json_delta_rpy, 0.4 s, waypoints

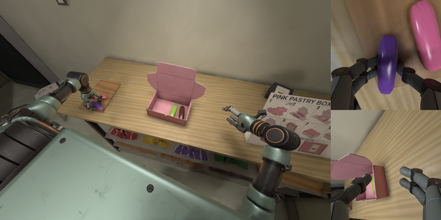R 545 -115 180, 59 55 -59, -7 -70 -71, 49, tips 0 -34 146, 12 32 146, -12 32 146. L 380 654 27, -2 8 -100, 99 -16 -3, 30, tips 0 26 145, 12 -21 146, -12 -21 146. Base. Camera 118 30 696, 52 23 -82, 41 -91 0

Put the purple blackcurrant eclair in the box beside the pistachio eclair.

{"right": {"position": {"x": -0.1, "y": 0.4, "z": 0.2}, "grip": 0.40, "thumb": {"thumb_x": 0.0, "thumb_y": -0.5, "thumb_z": -0.4}, "index": {"index_x": 0.0, "index_y": 0.3, "index_z": 0.1}, "middle": {"middle_x": 0.0, "middle_y": 0.3, "middle_z": 0.1}}, "left": {"position": {"x": -0.7, "y": 1.5, "z": 61.3}, "rotation": {"roll": 0.1, "pitch": 0.2, "yaw": -0.2}, "grip": 0.12, "thumb": {"thumb_x": 0.0, "thumb_y": -6.2, "thumb_z": -1.0}, "index": {"index_x": 0.0, "index_y": 5.0, "index_z": -1.0}, "middle": {"middle_x": 0.0, "middle_y": 5.0, "middle_z": -1.0}}, "base": {"forward": 0.0, "left": 0.4, "turn_left": 0.0}}
